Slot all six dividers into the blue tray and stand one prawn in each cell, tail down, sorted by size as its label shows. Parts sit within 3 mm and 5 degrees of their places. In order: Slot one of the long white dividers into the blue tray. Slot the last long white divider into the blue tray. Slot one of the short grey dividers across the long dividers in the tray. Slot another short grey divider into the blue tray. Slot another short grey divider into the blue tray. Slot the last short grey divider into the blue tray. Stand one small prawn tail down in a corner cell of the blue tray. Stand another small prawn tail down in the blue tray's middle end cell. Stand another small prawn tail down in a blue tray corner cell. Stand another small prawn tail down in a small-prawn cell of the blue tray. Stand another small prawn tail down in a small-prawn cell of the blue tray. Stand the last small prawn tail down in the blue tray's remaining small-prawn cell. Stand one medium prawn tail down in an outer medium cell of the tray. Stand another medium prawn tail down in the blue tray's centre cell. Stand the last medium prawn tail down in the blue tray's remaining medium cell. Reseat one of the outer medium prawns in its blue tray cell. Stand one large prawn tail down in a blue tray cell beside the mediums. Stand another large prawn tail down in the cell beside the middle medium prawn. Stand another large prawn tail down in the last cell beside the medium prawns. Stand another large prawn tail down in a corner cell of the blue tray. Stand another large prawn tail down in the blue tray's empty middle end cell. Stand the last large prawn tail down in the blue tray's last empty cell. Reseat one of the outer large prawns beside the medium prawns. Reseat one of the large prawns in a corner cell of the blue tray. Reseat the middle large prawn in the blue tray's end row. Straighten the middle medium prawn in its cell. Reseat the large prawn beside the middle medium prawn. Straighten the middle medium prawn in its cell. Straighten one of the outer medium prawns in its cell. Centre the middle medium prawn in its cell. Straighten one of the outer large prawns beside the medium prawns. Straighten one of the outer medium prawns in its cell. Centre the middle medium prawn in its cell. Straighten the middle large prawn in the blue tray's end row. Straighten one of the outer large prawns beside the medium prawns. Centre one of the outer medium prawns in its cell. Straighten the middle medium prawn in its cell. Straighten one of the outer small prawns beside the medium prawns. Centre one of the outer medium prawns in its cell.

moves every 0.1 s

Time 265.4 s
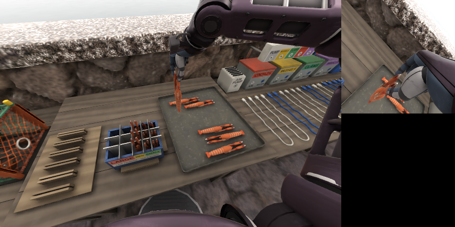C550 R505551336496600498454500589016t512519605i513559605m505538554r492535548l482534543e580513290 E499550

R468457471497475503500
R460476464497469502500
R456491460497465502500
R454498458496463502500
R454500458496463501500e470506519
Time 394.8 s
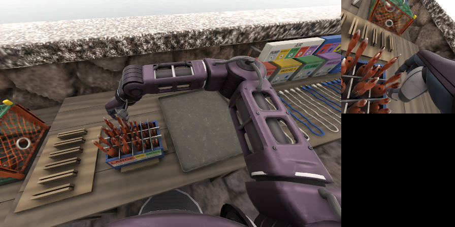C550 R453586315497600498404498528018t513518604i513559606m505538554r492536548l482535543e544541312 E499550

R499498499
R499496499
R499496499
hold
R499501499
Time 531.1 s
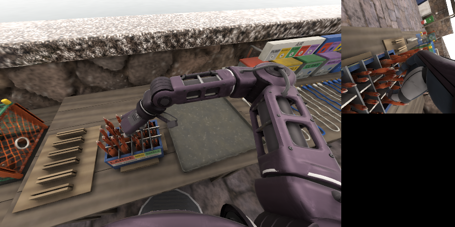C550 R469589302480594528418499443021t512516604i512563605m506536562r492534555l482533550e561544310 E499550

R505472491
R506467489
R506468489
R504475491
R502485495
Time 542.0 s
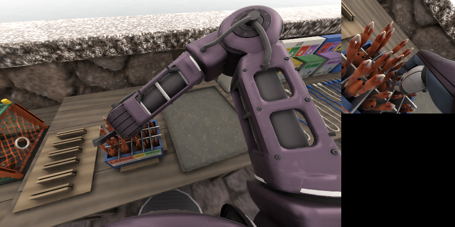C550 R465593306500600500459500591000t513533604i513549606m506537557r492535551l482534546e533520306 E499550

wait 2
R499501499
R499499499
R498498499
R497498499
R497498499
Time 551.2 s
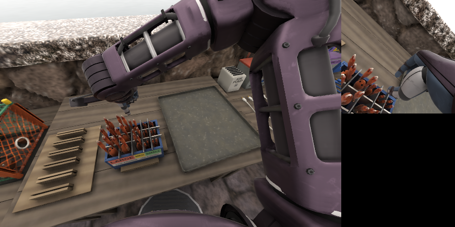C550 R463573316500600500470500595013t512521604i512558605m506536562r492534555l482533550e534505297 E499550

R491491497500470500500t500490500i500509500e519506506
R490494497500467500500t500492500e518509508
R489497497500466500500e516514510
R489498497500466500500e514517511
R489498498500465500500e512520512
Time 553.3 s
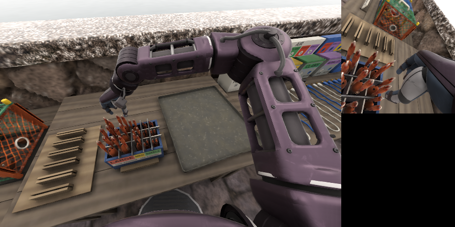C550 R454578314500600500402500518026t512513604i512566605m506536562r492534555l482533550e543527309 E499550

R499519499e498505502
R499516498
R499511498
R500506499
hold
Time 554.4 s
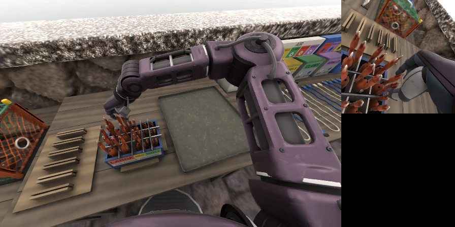C550 R454584314500600500402500518018t512518604i512561606m506536562r492534555l482533550e543529310 E499550

Rt501502499i501497499
Rt501507498i502493498m500500498r500500498l501500498
Ri501493498m500500497
Rt500508499r500500497l501500498
Rm500500497l500500498
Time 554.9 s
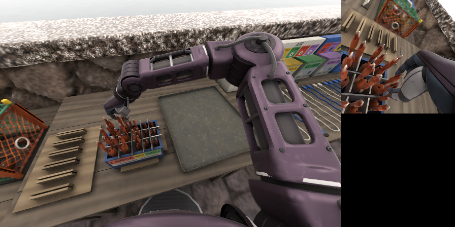C550 R454584314500600500402500518017t513518604i513559605m506536560r492534553l483533548e543529310 E499550

Ri501493499r500500498l500500498
Rm500500497r500500498l500500498
hold
Rm500500497r500500498l500501498
R499499499
R499497499500501500500
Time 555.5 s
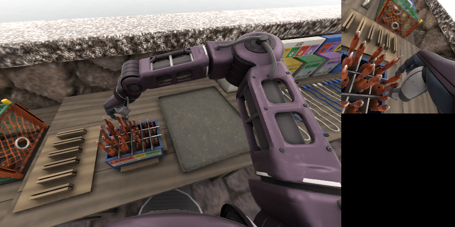C550 R454584314500600500402500518017t513519604i513560605m506536555r492533550l482534545e543529310 E499550

R499496500500503500500
R499496499500506500500m500501499r500501499l500501499
R499498499500512500500
R498499499500517500500
R497500499500521500500
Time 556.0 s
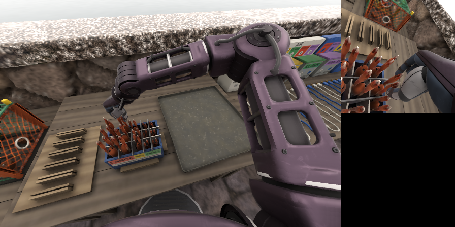C550 R453583314500600500407500536017t513519604i513560605m506537554r492534549l482535544e542525308 E499550

R497499499500522500500t501507499r500501499
R497499499500521500500e488486494
R498499499500518500500
R498499499500511500500
hold
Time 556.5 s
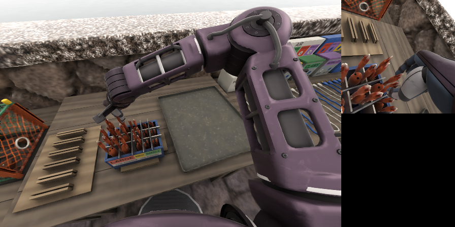C550 R453583314500600500421500561017t513519604i513560605m506537554r492535548l482535544e537520306 E499550

hold
hold
R500500499
R501500500
R501500500501500500500
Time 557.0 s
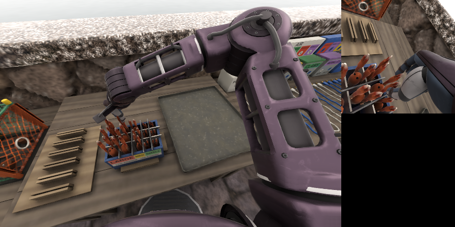C550 R453583314500600500421500561017t513519604i513560605m506537554r492535548l482535544e537520306 E499550

R501500500
hold
R501500500
R500501500
R500503500
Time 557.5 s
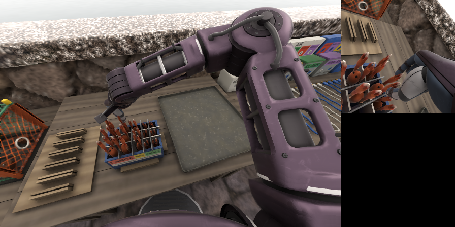C550 R453584315500600500421500561017t513519604i513560605m506537554r492535548l482535544e537520306 E499550

R499504499
R499504499
hold
hold
R500501499
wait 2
R500499499
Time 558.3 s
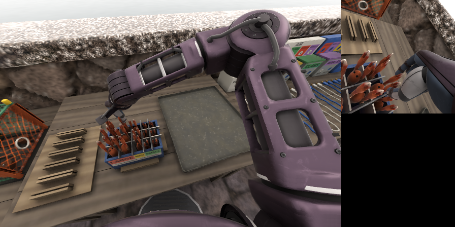C550 R453585315500600500421499561017t513519604i513560605m506537554r492535548l482535544e537521307 E499550

R500498499
R499497499
R499497499
hold
R499499499
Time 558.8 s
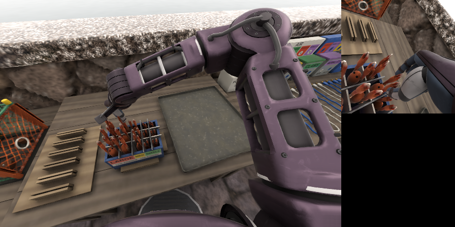C550 R453584315500600500421500561017t513519604i513560605m506537554r492535548l482535544e537520306 E499550

R498499499500501501500
hold
R499500499500500500500
R499501499
R499503499
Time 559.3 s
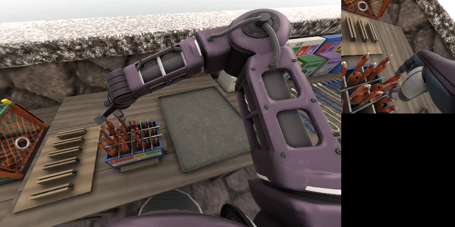C550 R453584314499600500421499561017t513519604i513560605m506537554r492535548l482535544e537521306 E499550

R500504499
R500503499
hold
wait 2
R499502499t501505499i500495499
R499501498t500502500i500498500
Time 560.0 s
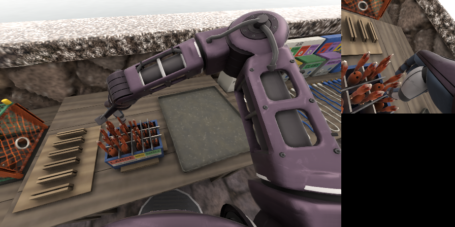C550 R453585315499600500421499561017t513519604i513560605m506537554r492535548l482535544e537521307 E499550

Rt500499500i500501500
Rt500497500i501503500
Rt500495500i500505500
Rt500494500i500506500m500499504r500498502l500500502
Rt500496500i500503500m500499506r500499505l500500503
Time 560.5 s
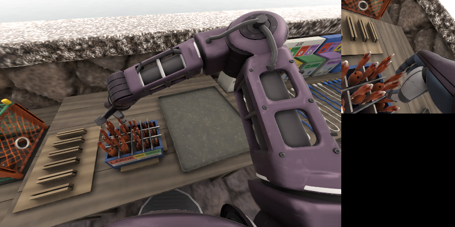C550 R453585314499600500421499561025t513514605i513565605m506537555r492535548l482535544e537521307 E499550

Ri500501500m500499506l500498504
R500498500m500500504r500500503l500499502
R500492500m500500503r500500502l500500501
R500483500l500500501
R500473500r500500502l501499503
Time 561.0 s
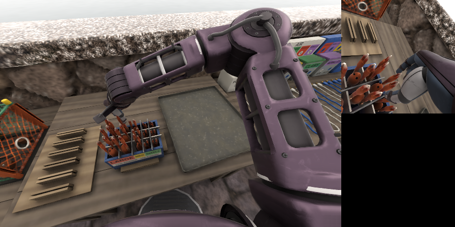C550 R453582314499600500421499561027t513512605i513566605m506536562r492534554l482534548e537520306 E499550

R501467501e506482491
R503469503l500500501
R504477504
R502488504
hold
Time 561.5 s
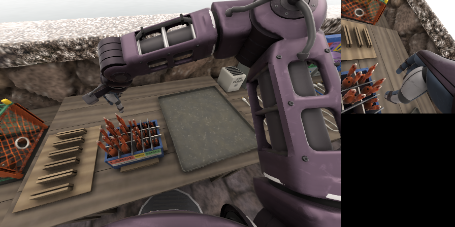C550 R454569316499600500421499561027t513512605i513566605m506536562r492534555l482533550e540514303 E499550

hold
R499500499
hold
R500500500499498500500t500505500i500495500
R501501501497495501500
R503502503494489502500t500505500i500495500
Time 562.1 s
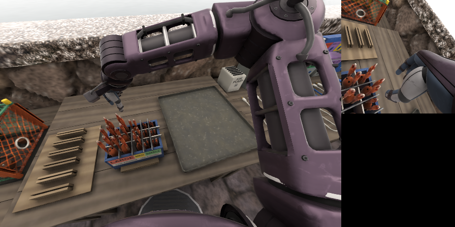C550 R454569317499600499419500559022t513515605i513563606m506536562r492534555l482533550e541515304 E499550

R505504506490483502500t500504499i500496499
R506506508487478503500t500507499i500492499m500500498r500500498l501500498
R506508510485474503500t500501500i500498500m499500500r499500500l501500500
R507510510484472504500i500503501r500500501
R506511509483472504500t500497501
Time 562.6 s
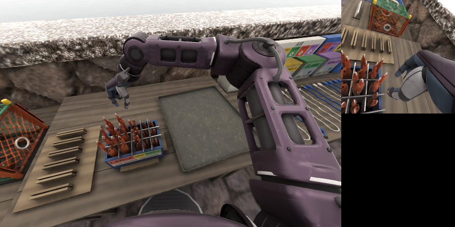C550 R457572320499597476403505525015t513520604i513558605m505536562r492534555l482533549e545534311 E499550

R506513509484472503500
R505514508485474503500t500499500e475526503
R504514506488478503500e474515501
R502511504492485502500e480509499
R501507502496491501500
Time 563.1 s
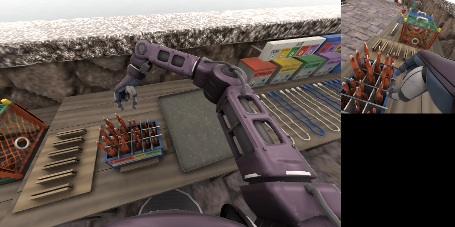C550 R461579323507589455401501485018t513518604i513561606m505536562r492534555l482533550e535547313 E499550

R501504500
R500501499
hold
hold
R500505497499500500500
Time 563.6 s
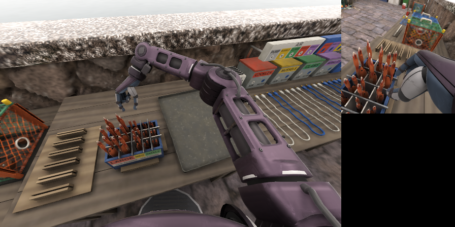C550 R461580323509588454402500482018t513518604i513561606m505536562r492534555l482533550e533548313 E499550

R500511494e503503501
R501518490498500499500e505502501
R501521488498500499500e506504501
R502521488
R502518489499500500500
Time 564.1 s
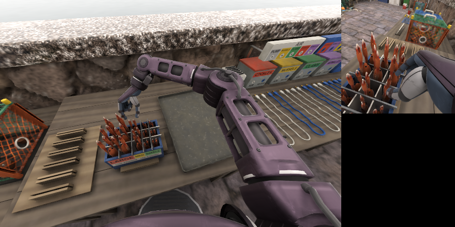C550 R462589319509587451402500481018t513518604i513561606m505536562r492534555l482533550e536550313 E499550

R501515490
R501512492
R500507495
hold
R499500498
Rt500505500i500493500
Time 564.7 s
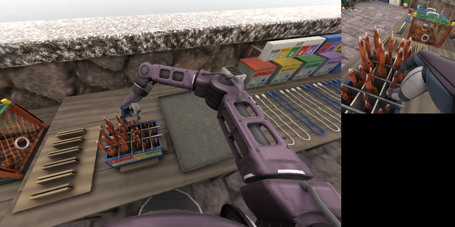C550 R462593316509586451402500481018t513518604i513561606m505536562r492534555l482533550e538553313 E499550

hold
Rt500505500i500493499
Rt500502499
Rt500505499i500493498m501500498r500500498l500500499
Rl500500498
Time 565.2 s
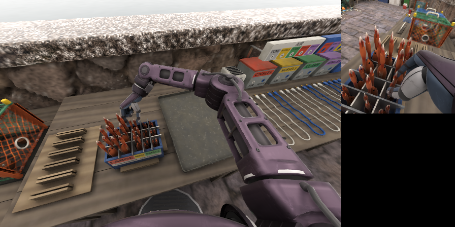C550 R462593316509586451402500481014t513520605i513556606m505536561r492534555l482533550e538553313 E499550

Rt500507499m500500497r500500497
R499499499t500506499l500500498
hold
Rm500501498r499501498l500501498
hold
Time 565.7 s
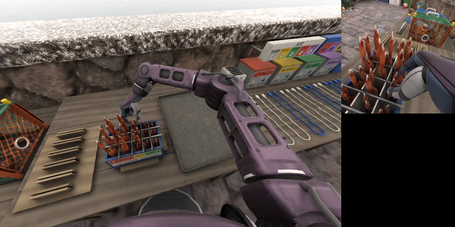C550 R462593316509586451402500481014t512520605i512556605m505537558r492534551l482534546e538553313 E499550

hold
hold
hold
R499498498500501500500
R500497498500503500500
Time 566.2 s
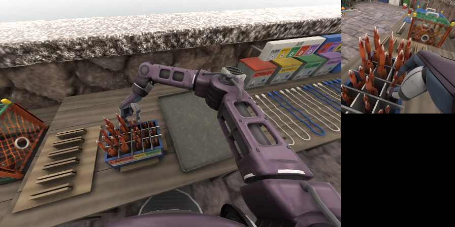C550 R462592316509586451402500482014t512520605i512556605m505537557r491535551l482534546e538553313 E499550

R501496499500506500500
R501497499500510500500
R502498499500514500500
R503499499500517500500
R503499499500520500500e525490498
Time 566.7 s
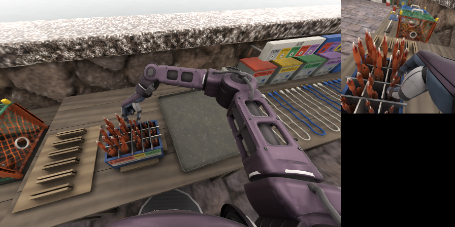C550 R463592316498586450400500504014t512520605i512556605m505537557r491535551l482534546e546552313 E499550

R503499499500522500500
R503499499501521500500
R503500499501520500500
R502500499500517500500
R501499499499515500500e510482496
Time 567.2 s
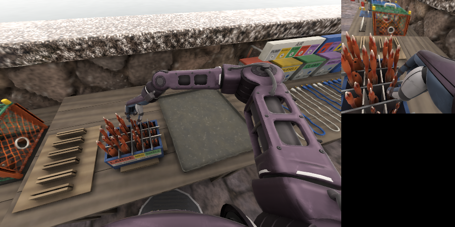C550 R464592316482586453407500536014t512520605i512556605m505537557r491535551l482534546e556545311 E499550

R501499499500512500500
R501499499500508500500
R500500498500504500500
hold
R499500499
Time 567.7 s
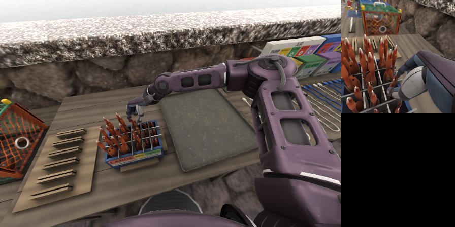C550 R464592316477586455411500545014t512520605i512556605m505537557r491535551l482534546e558539310 E499550

hold
hold
hold
hold
R498500498
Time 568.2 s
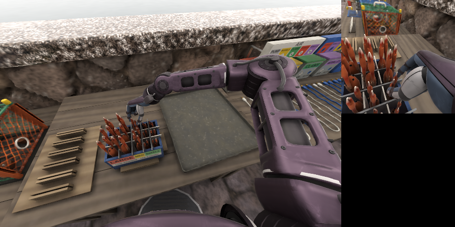C550 R464591316477586455411500545014t512520605i512556605m505537557r491535551l482534546e558540310 E499550

R498501498
R498503498
R499504499
R499504499
hold
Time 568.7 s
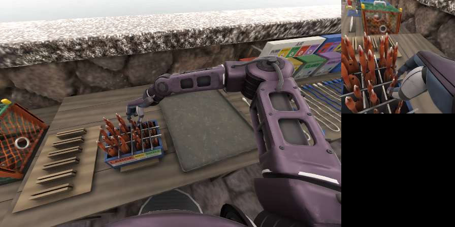C550 R464593316477586455411500545014t512520605i512556605m505537557r491535551l482534546e558540310 E499550

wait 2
R499499499
R500497499
R500496500
R499496500
R499498500
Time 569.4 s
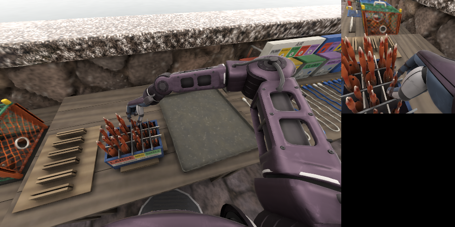C550 R464592316477586455411500545014t512520605i512556605m505537557r491535551l482534546e558540310 E499550

hold
hold
hold
R500500500
R500501500
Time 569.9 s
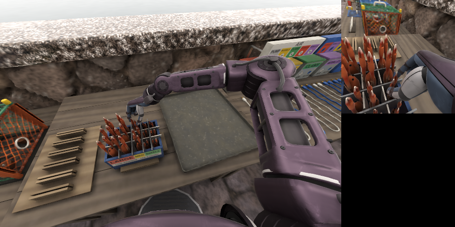C550 R464592317477586455411500545014t512520605i512556605m505537557r491535551l482534546e558540310 E499550

R499503499
R499504499
hold
hold
hold
R499501498
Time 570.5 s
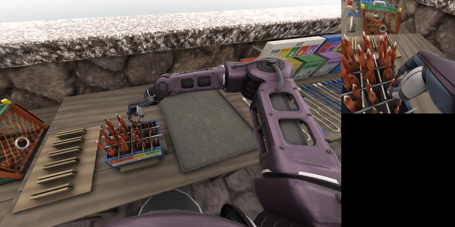C550 R464593317477586455411500545014t512520605i512556605m505537557r491535551l482534546e558541310 E499550

R498501498t500505499i501496499
R498500498t500502500i500499500
Rt500499500i500501500
Rt500496500i500503500
Rt500495500i500505500
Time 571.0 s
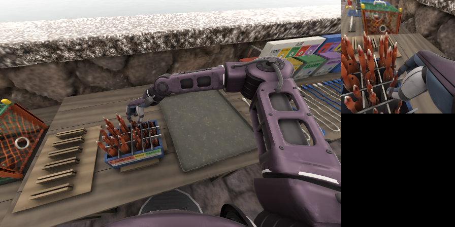C550 R464593316477586455411500545016t513518605i513558606m505537557r491535551l482534546e558541310 E499550

Rt500495500i500507500m500500502r500500502l500500501
Rt500498500i500505500m500499503r500499503
Ri500502500m500499504l500500501
R500499499m500500503r500499502l500500501
R501494502r500500502l500500501
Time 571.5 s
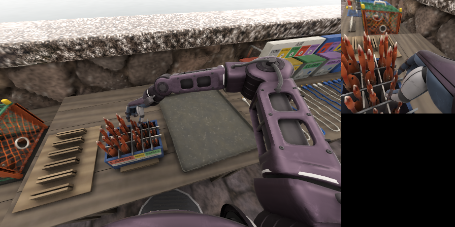C550 R464593316477586455411500545023t512515605i513564606m505536561r491533554l482534547e558541310 E499550

R502488504m500500501l500500501
R503482508l500500501
R505478510e505490497
R506472514
R507469515l501500501
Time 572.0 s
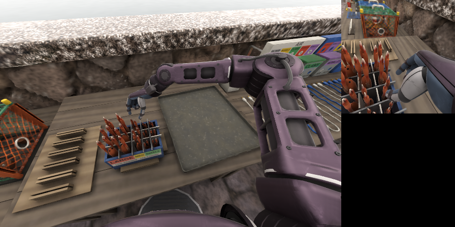C550 R466584321477586455411500545023t512515605i513564606m505536562r491534555l481534548e560538309 E499550

R506473513
R504481509
R501490504l500499501
hold
R499499499
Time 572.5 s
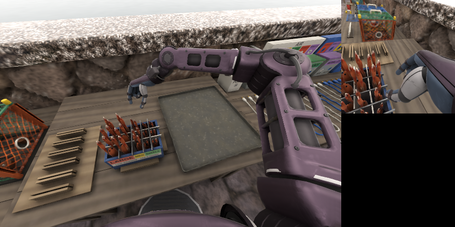C550 R468576325477586455411500545023t512515605i513564606m505536562r491534555l482533550e560536309 E499550

hold
hold
R499497496503498500500t500501500i500499500
R499494491507494499500
R499490484514488499500t500501500
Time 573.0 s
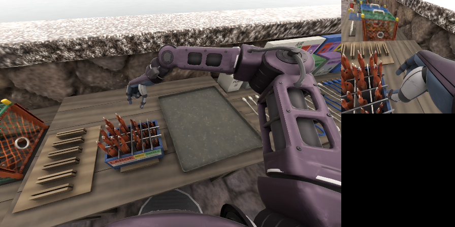C550 R468575324480589459409498541022t513515605i513563606m505536562r491534555l482533550e561535308 E499550

R499488478519483500500
R500490474523480500500e505484494
R501495472524478499500e504484494
R501499471525477499500e502487495
R501500471525477499500e502488495
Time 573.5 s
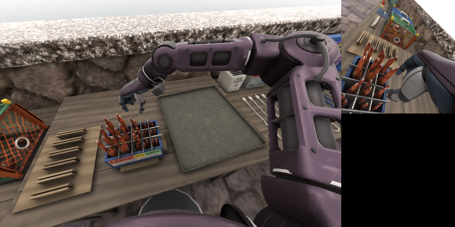C550 R469572312489599493401489503022t513515605i513563606m505536562r491534555l482533550e562528306 E499550

R501502472525477500500e501488495
R501504472525477500500
R501507473524478499500
R501508475522480499500
R501507481516485499500
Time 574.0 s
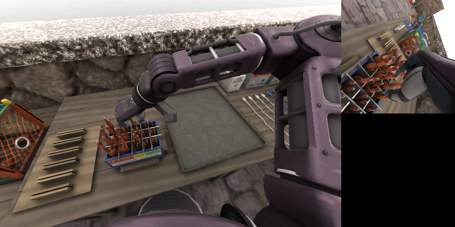C550 R470574301486595529407497463022t513515605i513563606m505536562r491534555l482533550e562522304 E499550

R500505487510490500500
R500502494505496500500
hold
R499500499500500500500
hold
